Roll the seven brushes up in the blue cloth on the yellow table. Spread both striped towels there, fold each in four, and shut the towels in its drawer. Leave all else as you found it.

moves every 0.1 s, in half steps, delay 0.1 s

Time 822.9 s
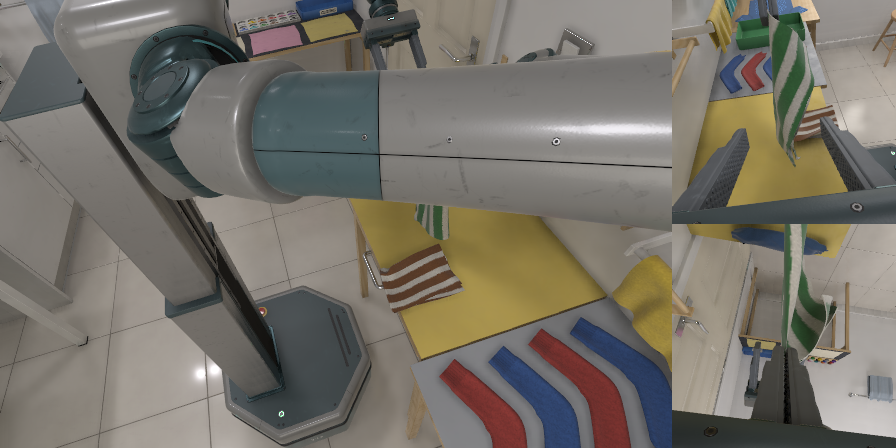C550 R544609413476557579404500471003e556533283 L533623450523557421404500472080e446570547

hold
hold
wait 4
R497496497 L496508501495498496500
R497494497 L495518503489496495500
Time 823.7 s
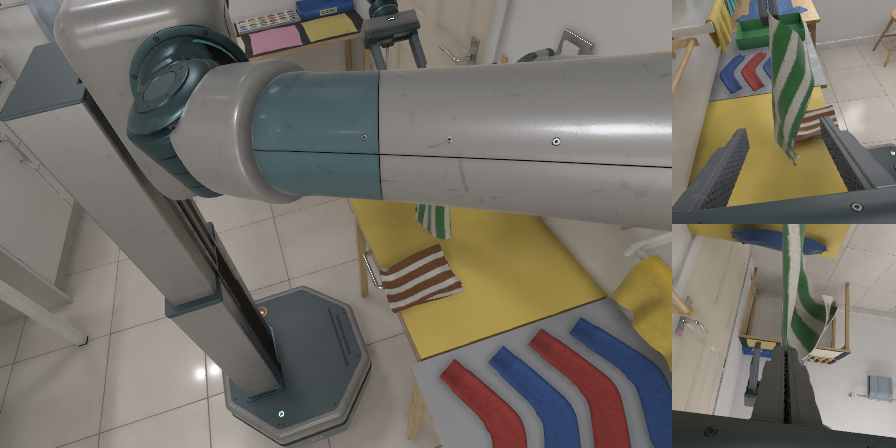C550 R544609413476557579404500471003e556533283 L533623450523557421404500472080e446570547

R496492499 L493532502481492492500
R496490499e499510496 L492540500476490489500
R496488499e499510496 L491550495472488488500
R498488499e499512489 L491556489469488484500
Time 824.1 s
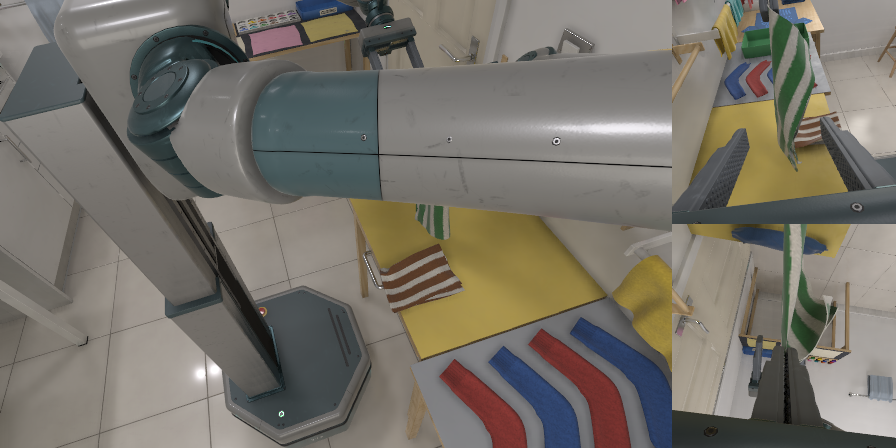C550 R544608413476557579404500471003e556532283 L533626450527550418405501469080e442574547

R498486499 L493560483467486484500
R499484498 L492564479463484483500
R499484498 L493566475462484482500
R499484498 L494568473462482480500
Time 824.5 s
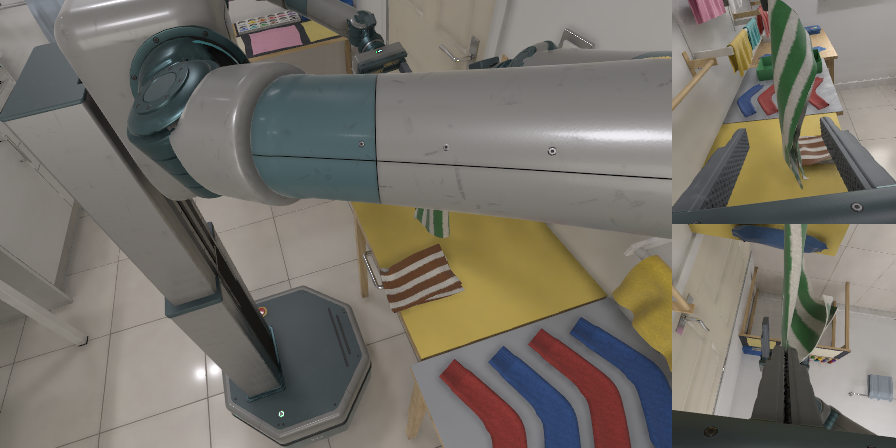C550 R544606413476557579404500471003e556533282 L532636448536533413407502463080e435587544

R498484499 L494566471462482480500e457634441
R498484499 L495566469462482480500e453640427
R498486499 L495562467462484482500e451644412
R499486498 L495558467463484483500e449646399
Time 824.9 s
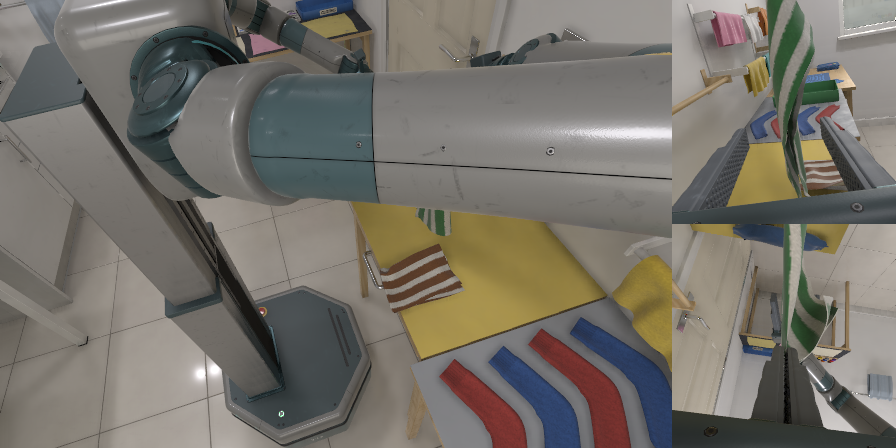C550 R544604413476557579404500471003e555532282 L531646444546510412411503454080e428607536

R497488497 L497552470467484484500e454634396
R497488497 L498546472471486485500e460618396
R496488499 L499538475474488488500e469600401
R498490499 L499532477478490489500e477582410
